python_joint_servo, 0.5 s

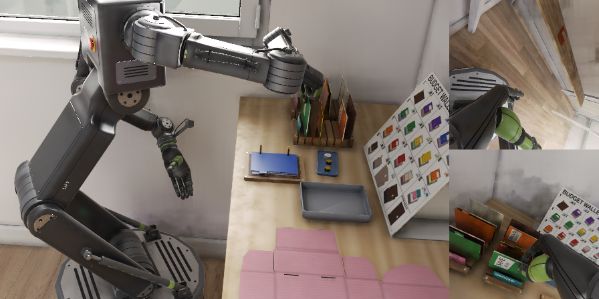R joints 82 41 -92 108 -137 84 -73, 535 -169 910, 9 15 -98, 84 -54 0, 0, tips 15 41 124, 16 54 125, 6 44 67, -10 41 59, -21 40 53. L joints -19 8 -19 81 67 -59 33, 176 -23 607, -40 -91 -8, -52 16 84, 96, tips 15 12 123, 21 -106 124, 4 -106 125, -13 -107 122, -28 -104 102. Torso joints 410. Base. Camera -338 -1427 1616, 37 78 -51, 91 -41 3
right.servo_j([1.423, 0.722, -1.609, 1.885, -2.388, 1.463, -1.271])
right.gripper.move(0.000)
right.move_thumb(0.015, 0.041, 0.124)
right.move_index(0.016, 0.054, 0.125)
right.move_middle(0.006, 0.044, 0.067)
right.move_ring(-0.010, 0.041, 0.059)
right.move_little(-0.021, 0.040, 0.053)
left.servo_j([-0.328, 0.148, -0.332, 1.411, 1.173, -1.024, 0.569])
left.gripper.move(0.096)
left.move_thumb(0.015, 0.012, 0.123)
left.move_index(0.021, -0.106, 0.124)
left.move_middle(0.004, -0.106, 0.125)
left.move_ring(-0.013, -0.107, 0.122)
left.move_little(-0.028, -0.104, 0.102)
torso.move(0.410)
base.move(0.000, 0.000, 0.000)

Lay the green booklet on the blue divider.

right.servo_j([1.571, 0.761, -1.484, 1.912, -2.128, 1.639, -1.307])
right.move_thumb(0.016, 0.054, 0.120)
right.move_index(0.018, 0.042, 0.121)
right.move_middle(0.006, 0.044, 0.064)
right.move_ring(-0.010, 0.042, 0.057)
right.move_little(-0.021, 0.041, 0.051)
